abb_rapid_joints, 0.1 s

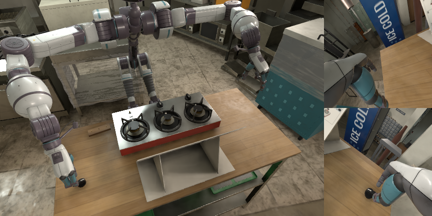R joints 135 61 -121 83 -96 34 -157, 870 -481 56, 6 1 -100, 99 10 6, 12, tips 21 35 154, 23 81 155, 8 54 92. L joints 149 84 -116 111 68 -64 47, 688 525 159, 0 0 -100, -97 -25 0, 68, tips 22 2 153, 21 -118 154, 9 -54 93. Torso joints 403. Base. Camera 1336 -237 817, -68 22 -70, 33 94 -2
T_ROB_R: MoveAbsJ [135.0,61.4,-121.3,83.4,-95.5,34.5,-157.3], vmax, fine, tool0;
T_ROB_R: g_MoveTo 11.6;
T_ROB_R: Set_thumb [21.3,35.5,153.6];
T_ROB_R: Set_index [23.4,80.6,154.9];
T_ROB_R: Set_middle [8.4,54.4,92.4];
T_ROB_L: MoveAbsJ [148.6,83.8,-116.2,111.1,67.8,-63.9,46.7], vmax, fine, tool0;
T_ROB_L: g_MoveTo 68.1;
T_ROB_L: Set_thumb [21.6,2.5,153.2];
T_ROB_L: Set_index [21.3,-117.9,154.4];
T_ROB_L: Set_middle [8.7,-54.1,92.6];
Set_torso [402.9];
Set_base [0.0,0.0,0.0];

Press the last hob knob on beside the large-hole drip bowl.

T_ROB_R: MoveAbsJ [134.5,61.0,-121.5,84.0,-97.2,33.9,-155.2], vmax, fine, tool0;
T_ROB_R: g_MoveTo 11.5;
T_ROB_R: Set_thumb [21.4,35.5,153.6];
T_ROB_R: Set_index [23.3,80.5,154.9];
T_ROB_R: Set_middle [8.3,54.5,92.6];
T_ROB_L: MoveAbsJ [148.6,83.8,-116.2,111.0,67.8,-63.9,46.7], vmax, fine, tool0;
T_ROB_L: g_MoveTo 68.0;
T_ROB_L: Set_thumb [21.7,2.4,153.2];
T_ROB_L: Set_index [21.3,-118.1,154.4];
T_ROB_L: Set_middle [8.7,-54.1,92.8];
Set_base [0.0,-0.1,0.0];
